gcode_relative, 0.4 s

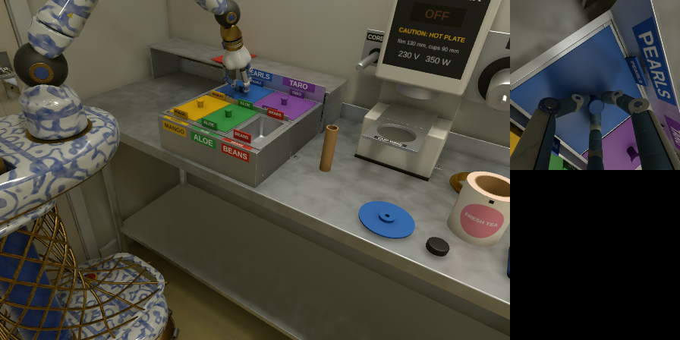R 573 -228 993, 31 -2 -95, 45 -88 16, 19, tips 0 -17 146, 17 10 147, -14 9 146. Base. Camera -358 -887 1425, 70 44 -56, 56 -83 5

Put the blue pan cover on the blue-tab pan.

G91 G1 X11.1 Y16.9 Z42.4 A0.0 B0.0 C0.0 S51.3
M100 (thumb) 0.0 -17.4 0.1
M100 (index) 12.3 6.5 -0.6
M100 (middle) -14.1 7.2 0.1
